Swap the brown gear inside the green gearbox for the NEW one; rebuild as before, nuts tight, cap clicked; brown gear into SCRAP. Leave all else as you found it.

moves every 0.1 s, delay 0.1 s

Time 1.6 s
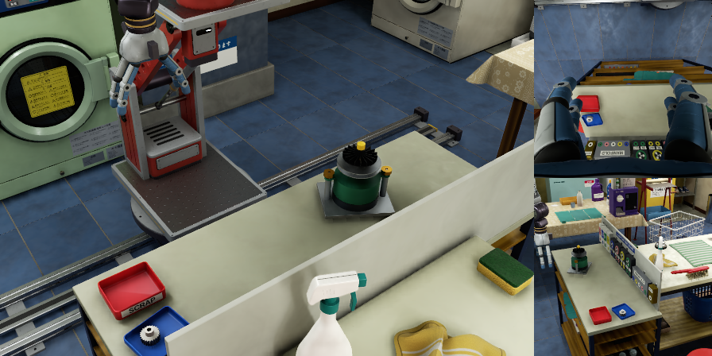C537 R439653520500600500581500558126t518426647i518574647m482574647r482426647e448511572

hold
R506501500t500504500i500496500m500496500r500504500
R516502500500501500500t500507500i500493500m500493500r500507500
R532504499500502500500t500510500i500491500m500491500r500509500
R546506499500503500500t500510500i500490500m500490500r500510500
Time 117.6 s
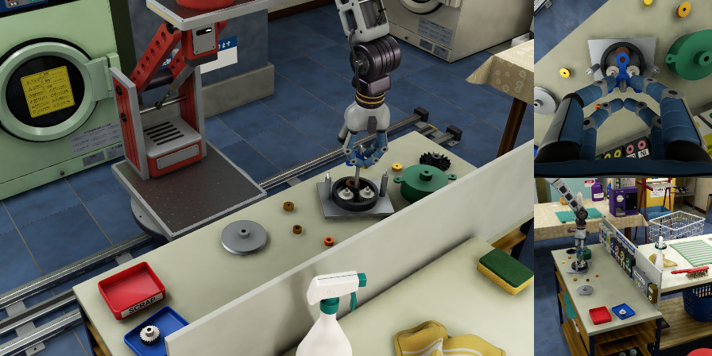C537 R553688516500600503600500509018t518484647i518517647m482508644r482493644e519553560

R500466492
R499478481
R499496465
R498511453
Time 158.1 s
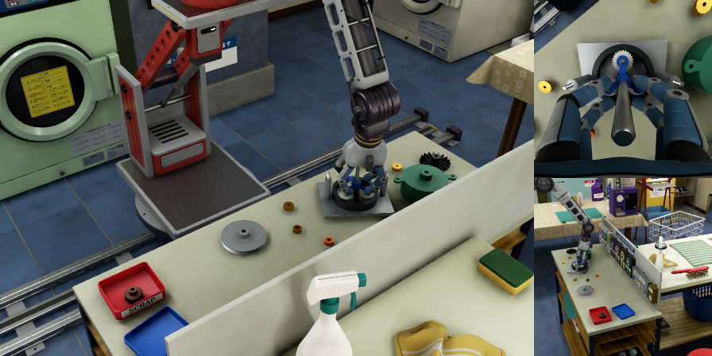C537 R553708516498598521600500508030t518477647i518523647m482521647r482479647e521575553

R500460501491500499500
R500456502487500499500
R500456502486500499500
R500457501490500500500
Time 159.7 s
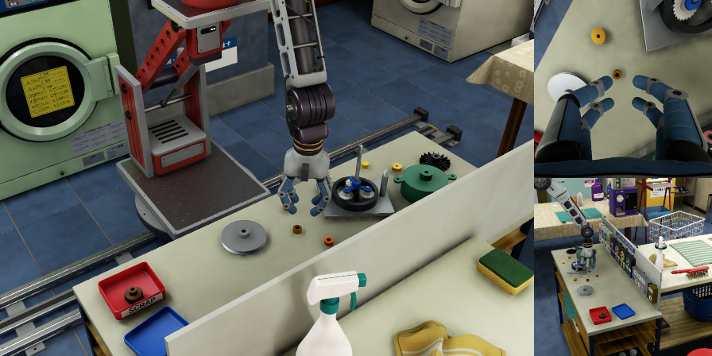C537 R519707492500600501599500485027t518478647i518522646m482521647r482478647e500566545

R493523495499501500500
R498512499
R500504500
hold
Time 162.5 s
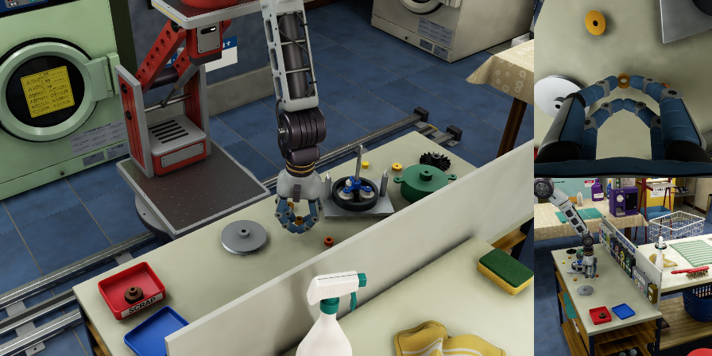C537 R518714490500600500599500483014t518487647i518516646m482506643r482495643e499576541

R522449516
R529451522
R534457526
R539462529
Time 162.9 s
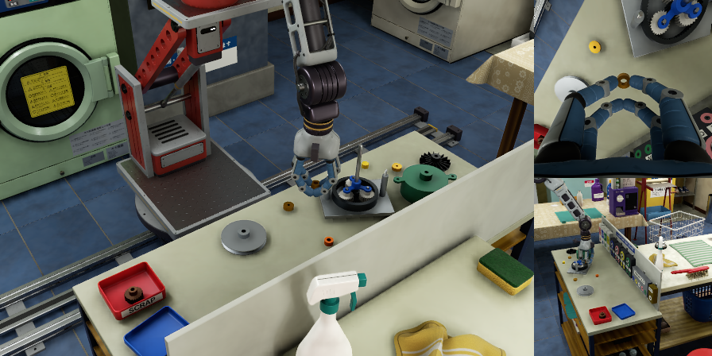C537 R528693498500600500599500483014t518487647i518516646m482506643r482495643e503557549

R542467531
R542475531
R539482530
R530491523
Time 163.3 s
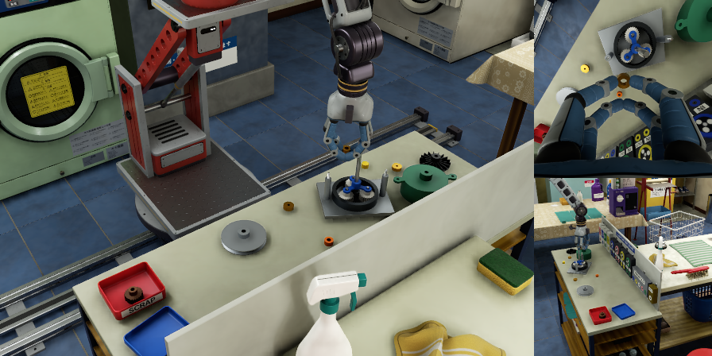C537 R545680511500600500599500483014t518487647i518516646m482506643r482495643e512545560

R520499514
R510502506
hold
hold
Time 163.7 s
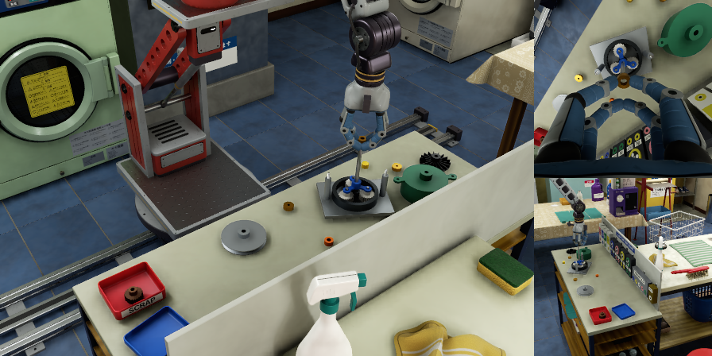C537 R552679516500600500599500483014t518487647i518516646m482506643r482495643e517543565

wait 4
R499501500
R499504500
R499506500
R500506500
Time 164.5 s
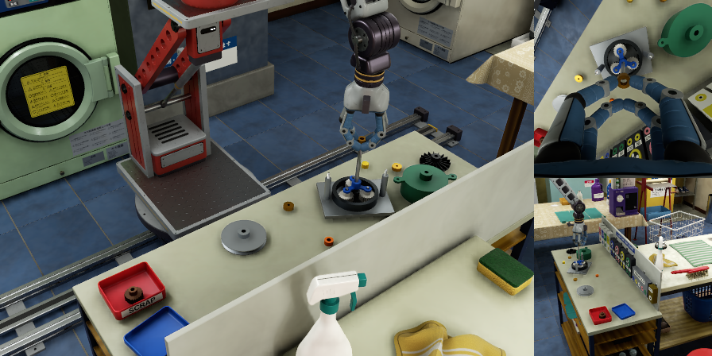C537 R552680516500600500599500483014t518487647i518516646m482506643r482495643e517543564

R500505500
R500505500
R500504500
hold
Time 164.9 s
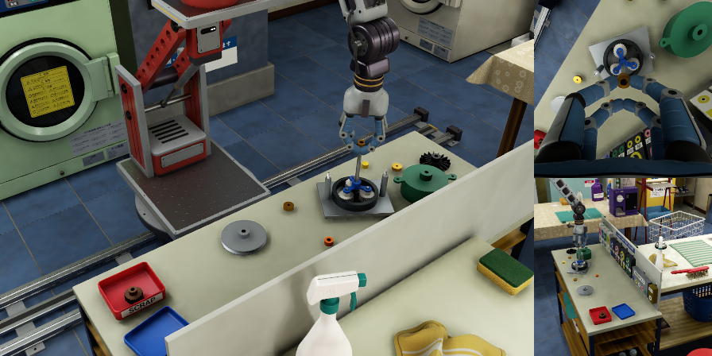C537 R552682516500600500599500483013t518487647i518516646m482506643r482495643e518545564

hold
R500500500
hold
R500506500
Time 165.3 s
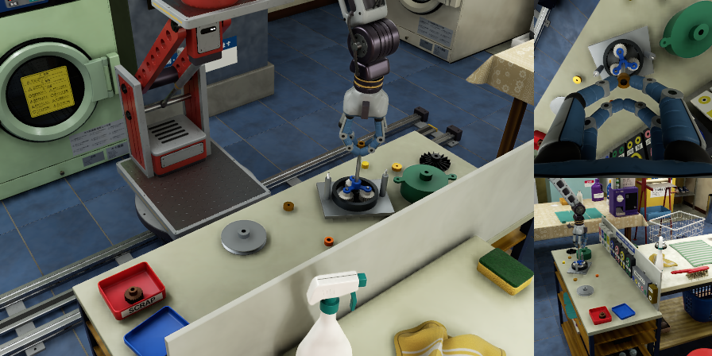C537 R552683516500600500599500483013t518487647i518516646m482506643r482495643e518545564

R500517500501500500500
R500528499505500499500
R500536498511500498500
R500539498513500497500
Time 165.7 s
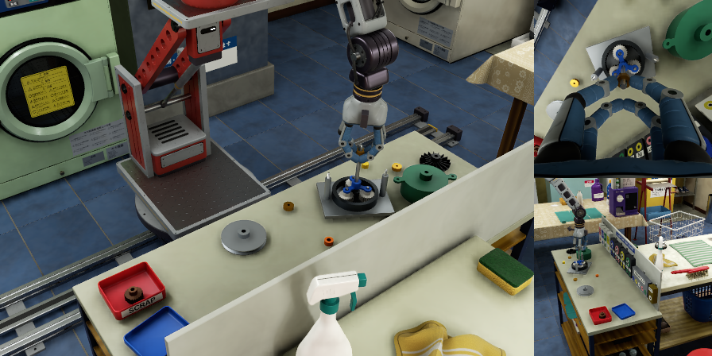C537 R552690516500600503599500483013t518487647i518516646m482506643r482495643e519551561

R500539498512500497500
R500532499508500498500
R500522499
R500511500
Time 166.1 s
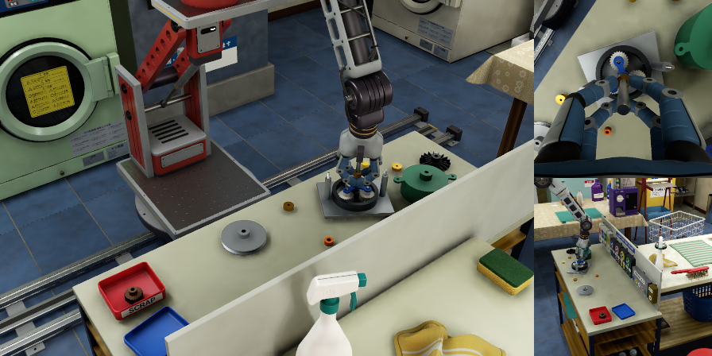C537 R552706516503598520599500483013t518487647i518516646m482506643r482495643e518569553

hold
hold
hold
hold
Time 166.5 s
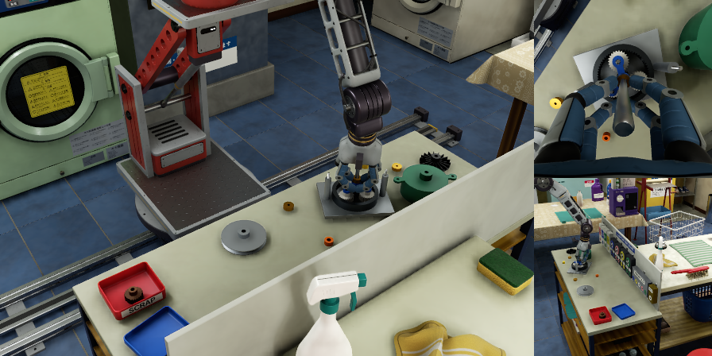C537 R552708516503598520599500483013t518487647i518516646m482506643r482495643e519572552

Rt500509497i500486495m500492497r500508497
R500499500t500501500i500499500m500499500r500501500
Rt500499500i500501500m500501500r500499500
hold
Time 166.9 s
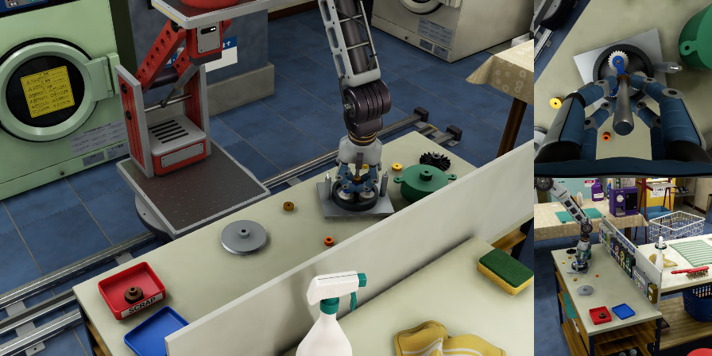C537 R552708516504598520599500483017t518485647i518518647m482507644r482493644e519572553

Rt500500499i500500499m500500499r500500499
Rt500499499i500501499m500501499r500499499
Rt500495499i500504499m500505500r500495500
Rt500493500i500506500m500510502r500489502
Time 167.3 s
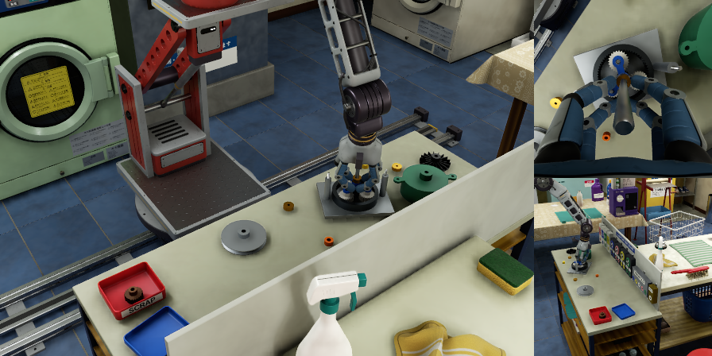C537 R552708516503598520599500483019t518484647i518519646m482508643r482492643e519572553

Rt500495500m500511503r500489503
R500498500i500501501m500509503r500491503
R500490500
R500480500i500498500m500503501r500497501
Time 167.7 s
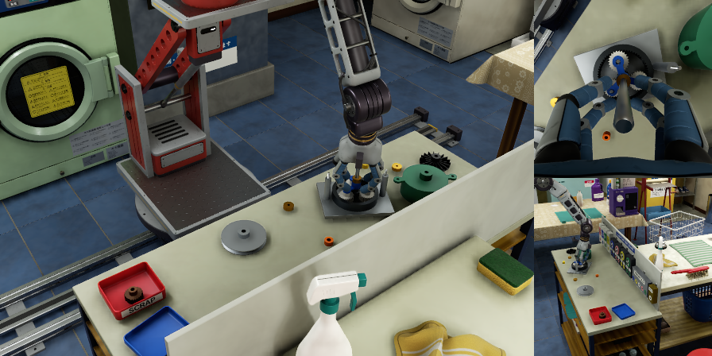C537 R552707516503598520599500483030t518478646i518524647m482519646r482481646e519571553

R500468501494500501500
R500460501487500502500
R500455502486500503500r500499500
R501456502489500503500
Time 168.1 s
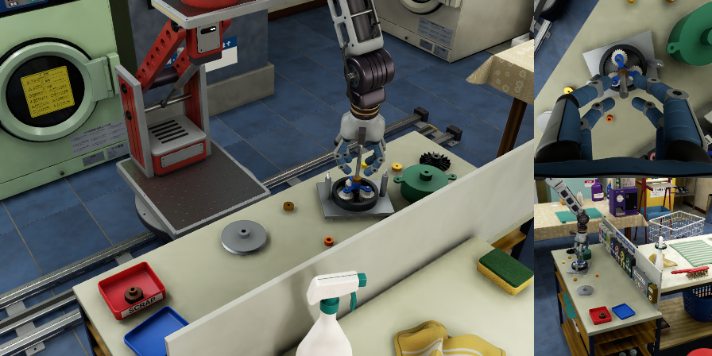C537 R552693516502600508599499483028t518478646i518522647m482521647r482479647e518558557

R504460502493500502500
R509468502t500498500i500502500m500503500r500498500
R524485504t500496500i500504500m500505500r500495500
R539501507i500504500m500505500
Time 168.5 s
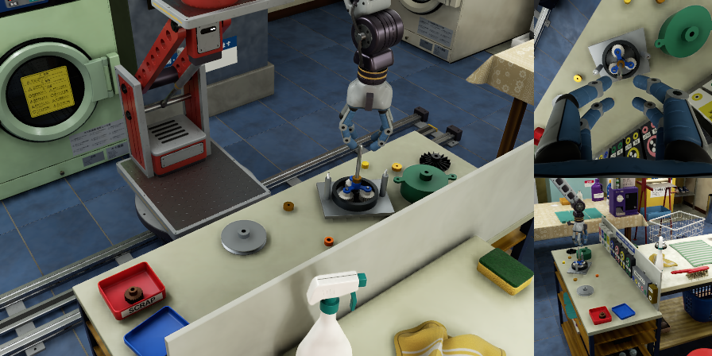C537 R555677517500600499599500483030t518477646i518523647m482522647r482478647e518543565

R549515509
R553522510
R554529510
R551533509
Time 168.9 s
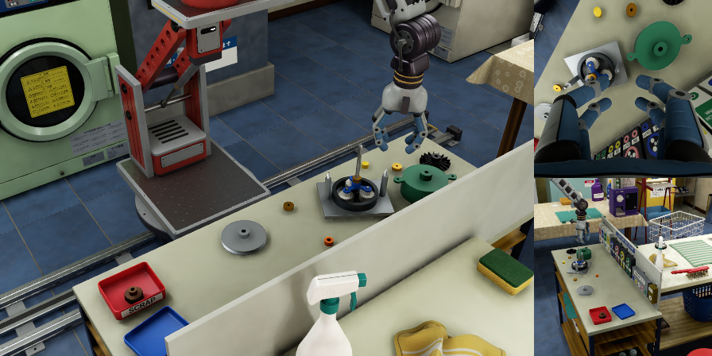C537 R576684521499600500599501483036t518474646i518526647m482526647r482474647e529552569

R544535508
R537535507500500499500
R524530504
R512522502
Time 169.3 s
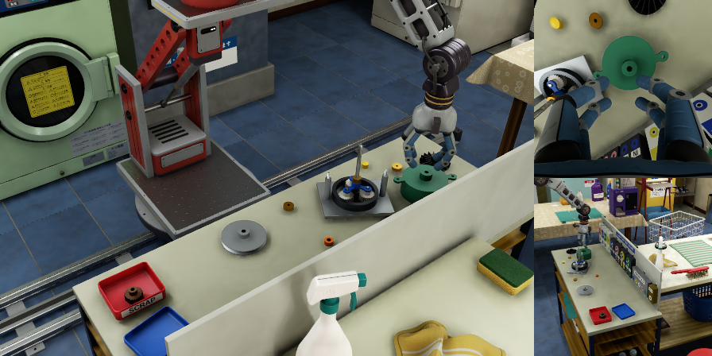C537 R594699524499600500599501483036t518474646i518526647m482527647r482474647e540572571

R504511501
hold
hold
hold
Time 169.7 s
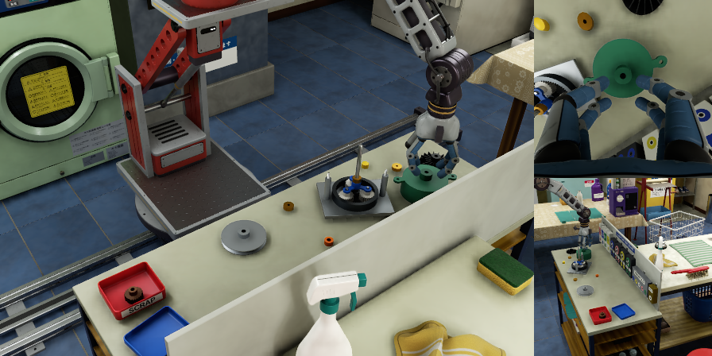C537 R595703524500600500599500483036t518474646i518526647m482527647r482474647e542578571

hold
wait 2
R500508500
R501516500
R500518500
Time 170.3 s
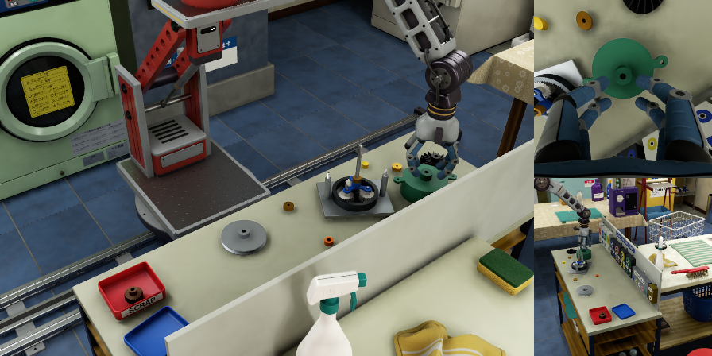C537 R595705524500600500599500483036t518474646i518526647m482527647r482474647e542579571

R500514500t500501500i500498500m500498500r500502500
R500508500t500505500i500495500m500495500r500506500
Rt500508500i500492500m500491500r500509500
Rt500510500i500495500m500493500r500506500
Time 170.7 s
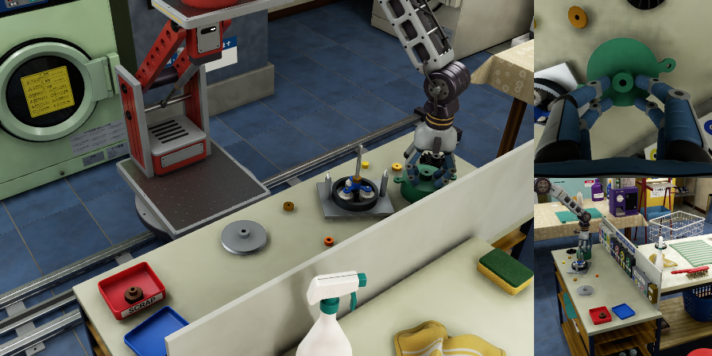C537 R595711524500600500599500483030t518477646i518523647m482524647r482477647e542584571

R500500500500501500500t500505500i500495500m500495500r500506500
Rt500501499i500497499m500499499r500502499
R500500500500500500500t500511495i500482493m500485494r500516493
R500500500t500521490i500468485m500472486r500528485
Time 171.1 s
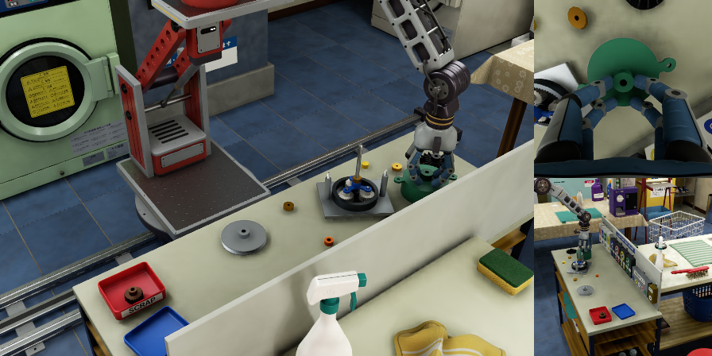C537 R595710524500600500598500482025t518480647i518521647m482517646r482484646e542584571

Rt500528486i500460478m500466480r500534480
Rm500476485r500523486
Rt500528486i500460478m500476485r500523486
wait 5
R500492499
R500484499
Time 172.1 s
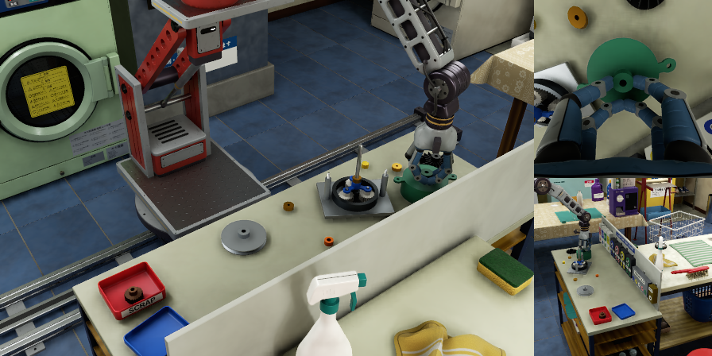C537 R595711524500600500598500482022t518482646i518519646m482506641r482496641e542584571

R499471500
R497461500
R494451499
R490449498
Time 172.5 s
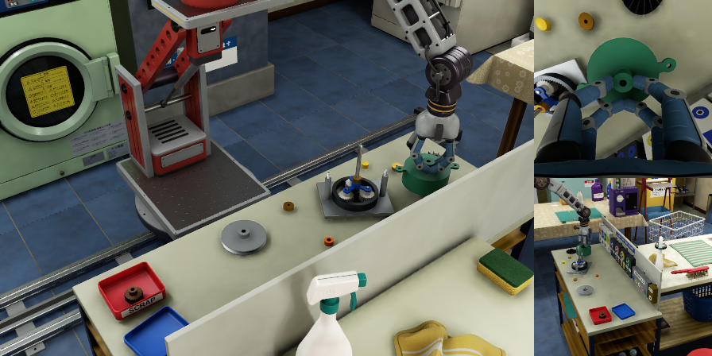C537 R595700524500600500598500482022t518482646i518519646m482506641r482496641e541574571

R484449497
R478452496
R472455495
R467460494
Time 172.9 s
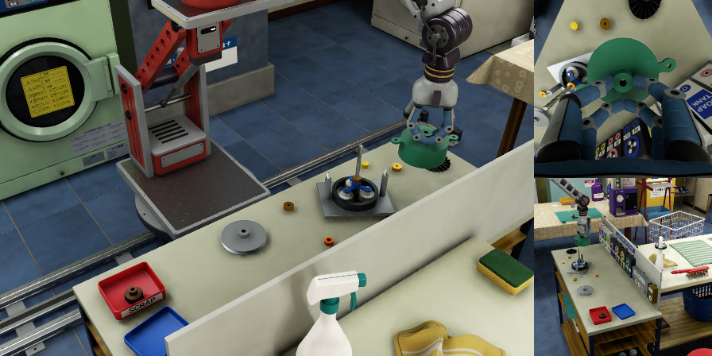C537 R588679523500600500598500482022t518482646i518519646m482506641r482496641e535555573

R461467493
R456474491
R452482491
R451492491
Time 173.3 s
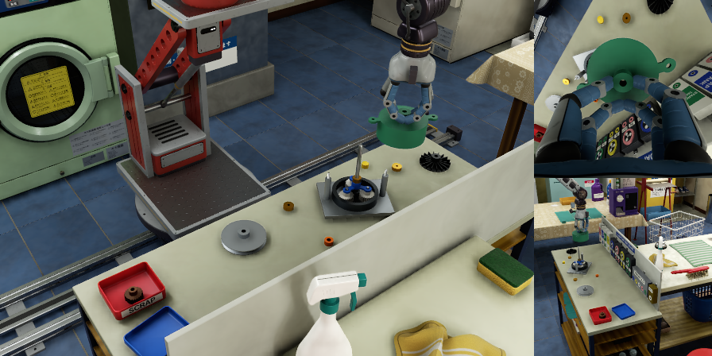C537 R572664520500600500598500482022t518482646i518519646m482506641r482496641e524539573

R457505492
R466516494
R481524496
R493528498
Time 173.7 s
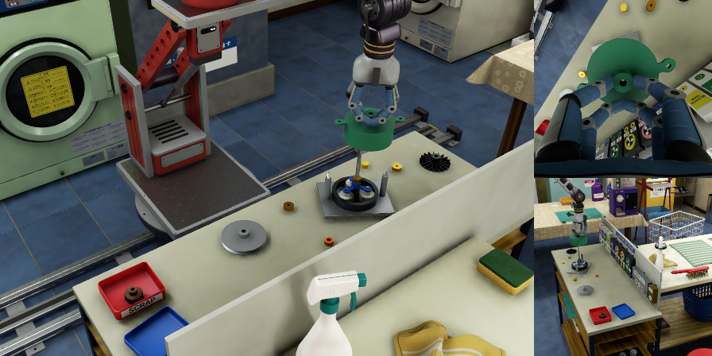C537 R554666517500600500598500482022t518482646i518519646m482506641r482496641e515535569

R500526500
R501520500
R501510500
R500503500
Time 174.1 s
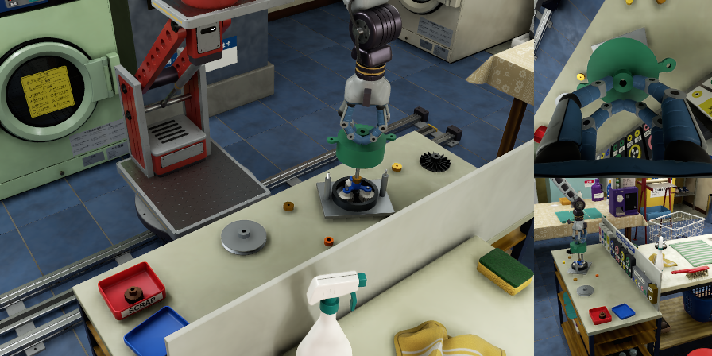C537 R552677516500600500598500482022t518482646i518519646m482506641r482496641e517541565

hold
hold
hold
hold
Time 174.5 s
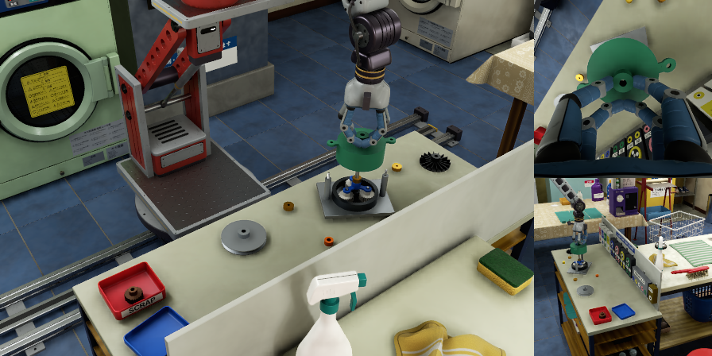C537 R552678516500600500598500482022t518482646i518519646m482506641r482496641e517542565

hold
R500500500
R500502500
R500504500
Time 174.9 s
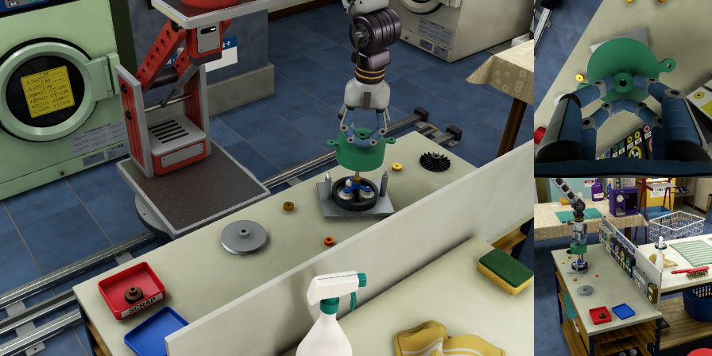C537 R552678516500600500598500482022t518482646i518519646m482506641r482496641e517542565

R500504500
R500504500
R500504500
R500503500
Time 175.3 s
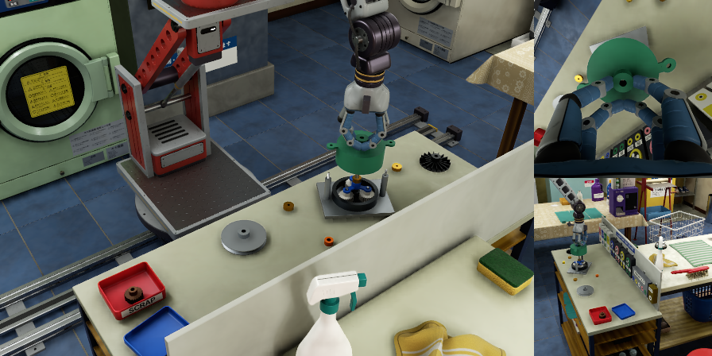C537 R552680516500600500598500482022t518482646i518519646m482506641r482496641e517543564

R500501500
hold
hold
hold
R500508500
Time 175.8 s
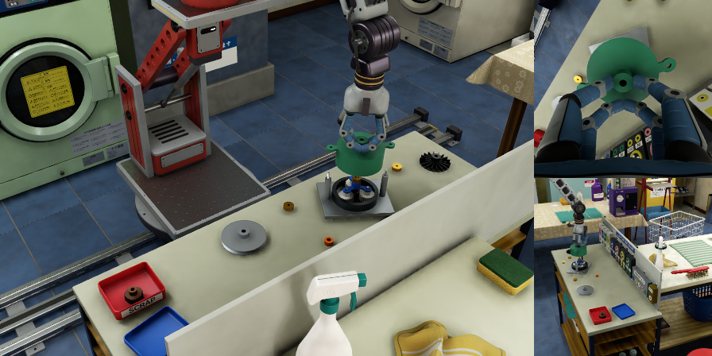C537 R552681516500600500598500482022t518482646i518519646m482506641r482496641e518544564

R500517500
R500526500
R500528500
R500527499
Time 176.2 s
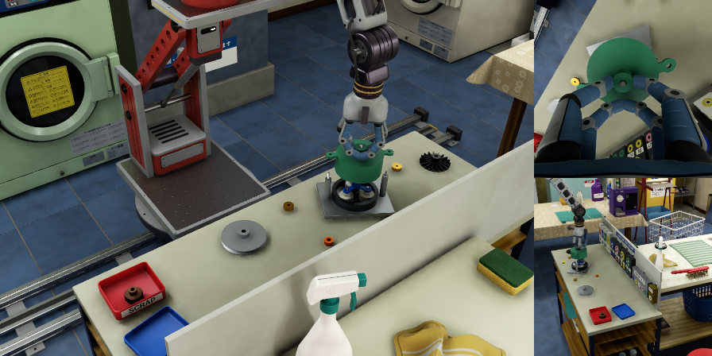C537 R552688516500600500598500482022t518482646i518519646m482506641r482496641e519549562

R500520500
R500511500
hold
hold
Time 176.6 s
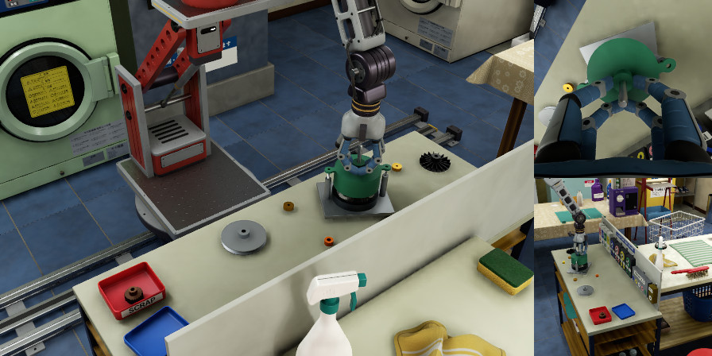C537 R552697516500600500598500482022t518482646i518519646m482506641r482496641e521556560

hold
R500501500
R500503500
R500505499
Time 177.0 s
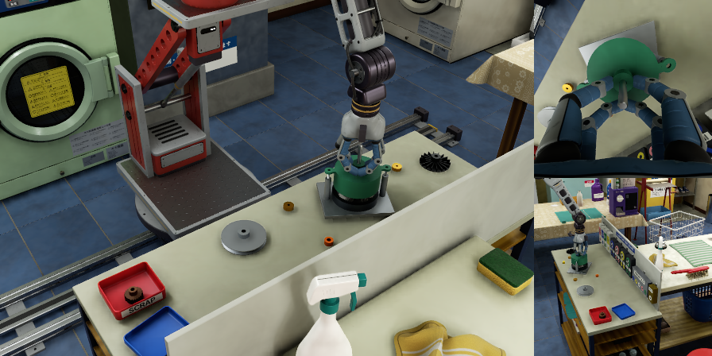C537 R552698516500600500598500482022t518482646i518519646m482506641r482496641e521556560

R500505500
R500506500
R500505500
R500505499
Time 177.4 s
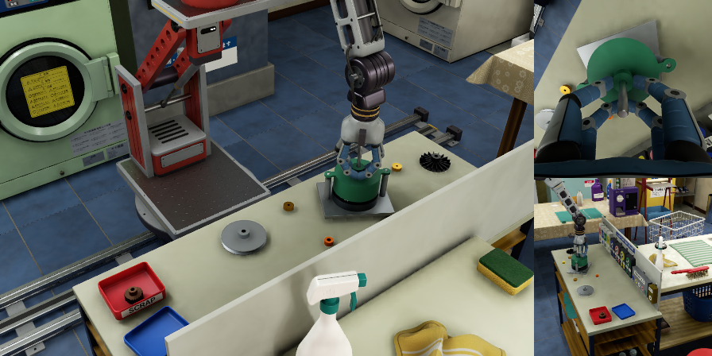C537 R552700516500600500598500482022t518482646i518519646m482506641r482496641e521558559

R500504500
R500503500
hold
hold
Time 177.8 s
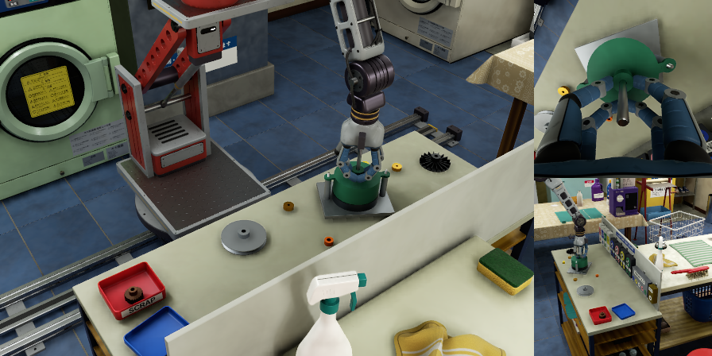C537 R552702516500600500598500482022t518482646i518519646m482506641r482496641e522560559

hold
Rt500515495i500478492m500487494r500512494
Rt500499500i500499500m500499500r500501500
Ri500501500m500501500r500499500
hold
Rt500500499i500500499m500500499r500500499
Ri500500499m500500499r500500499
Rt500496499i500504499m500504500r500495500
Rt500493500i500507500m500513503r500486503
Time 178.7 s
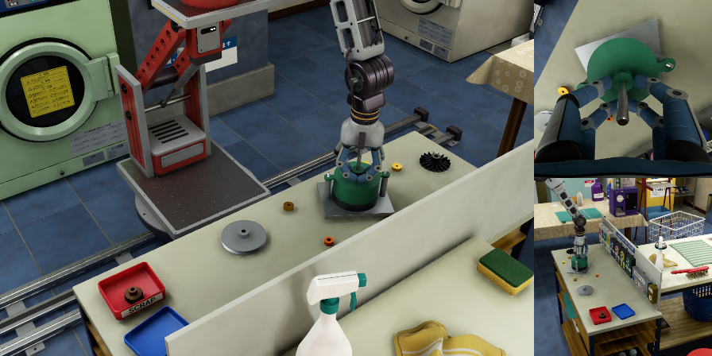C537 R552702516500600500598500482027t518479646i518522646m482508642r482493641e522560559

Ri500505501m500515504r500484505
R500500500t500498501i500502501m500513504r500487504
Rt500501501r500492502
Ri500499500m500504501
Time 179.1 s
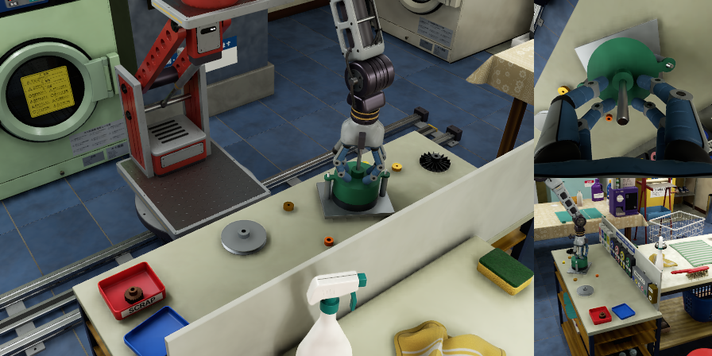C537 R552702516500600500598500482039t518472646i518528647m482522645r482479645e522560559

R500501500r500497501
hold
Rm500501500
hold
